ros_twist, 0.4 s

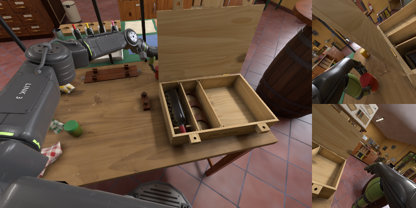R 405 -443 227, 41 4 -91, 90 11 41, 96, tips 15 -12 123, 21 106 124, 4 106 125, -13 107 122, -28 104 102. L 676 98 78, 10 -14 -98, -58 80 -17, 40, tips 15 -19 124, 24 -73 125, 6 -75 125, -10 -43 56, -22 -42 51. Base. Head 10 52. Camera 96 11 524, 60 11 -79, 17 -98 0

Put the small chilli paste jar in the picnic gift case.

right_twist: {linear: {x: 0.000, y: 0.000, z: 0.000}, angular: {x: 0.00, y: 0.00, z: 0.00}}
right_gripper: {position: 0.096}
right_thumb: {thumb_x: 0.000, thumb_y: 0.000, thumb_z: 0.000}
right_index: {index_x: 0.000, index_y: 0.000, index_z: 0.000}
right_middle: {middle_x: 0.000, middle_y: 0.000, middle_z: 0.000}
right_ring: {ring_x: 0.000, ring_y: 0.000, ring_z: 0.000}
right_little: {little_x: 0.000, little_y: 0.000, little_z: 0.000}
left_twist: {linear: {x: -0.001, y: 0.001, z: 0.013}, angular: {x: 0.00, y: 0.00, z: 0.00}}
left_gripper: {position: 0.025}
left_thumb: {thumb_x: 0.002, thumb_y: -0.018, thumb_z: -0.007}
left_index: {index_x: -0.001, index_y: 0.007, index_z: -0.002}
left_middle: {middle_x: 0.000, middle_y: 0.006, middle_z: -0.002}
left_ring: {ring_x: 0.000, ring_y: 0.000, ring_z: 0.000}
left_little: {little_x: 0.000, little_y: 0.000, little_z: 0.000}
cmd_vel: {linear: {x: 0.000, y: 0.000}, angular: {z: 0.000}}
head: {pan: 0.00, tilt: 0.00}
